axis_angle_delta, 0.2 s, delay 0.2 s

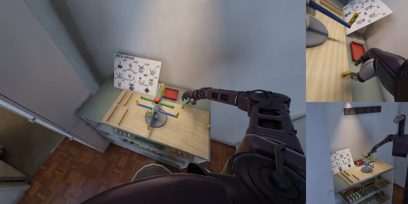R 526 -341 102, -1 1 -100, 92 38 0, 13, tips 13 21 104, 13 57 106, 6 36 62, -8 34 55, -18 33 50. Base. Camera 124 -18 713, 59 -12 -80, -20 -98 0

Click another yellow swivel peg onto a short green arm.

position: 0.0 -0.5 -1.0; rotation: -0.39 -0.23 -0.89 1.1; gripper: 1.3; thumb: 0.0 0.0 0.0; index: 0.0 0.0 0.0; middle: 0.0 0.1 -0.1; ring: 0.0 0.0 0.0; little: 0.0 0.0 0.0
base: 0.0 0.0 0.0
